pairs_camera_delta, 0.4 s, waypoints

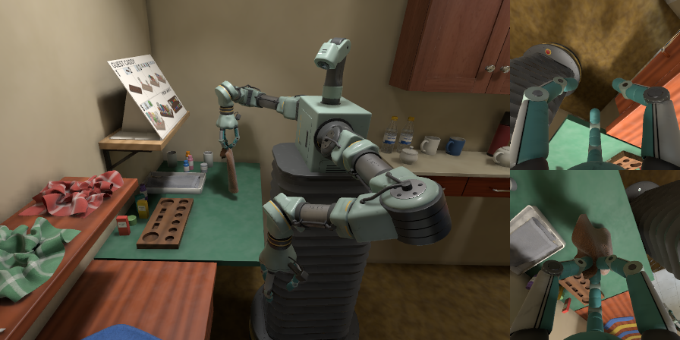R -123 -107 1270, -1 91 42, 50 37 -78, 5, tips 0 -12 144, 9 4 143, -9 5 143. L 55 315 761, -3 90 43, -44 37 -82, 60, tips 0 38 146, 33 -19 146, -33 -19 146. Base. Camera 1511, 4 -90 -43

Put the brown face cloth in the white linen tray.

R: position x=+91 y=+40 z=-28 rotation rx=+0.1 ry=+5.8 rz=-12.4 grip=+1 thumb thumb_x=+0 thumb_y=+17 thumb_z=-10 index index_x=-20 index_y=-11 index_z=-15 middle middle_x=+21 middle_y=-12 middle_z=-16 | L: position x=+0 y=+0 z=+0 rotation rx=+0.0 ry=+0.0 rz=+0.0 grip=-1 thumb thumb_x=+0 thumb_y=+0 thumb_z=+0 index index_x=+0 index_y=+0 index_z=+0 middle middle_x=+0 middle_y=+0 middle_z=+0
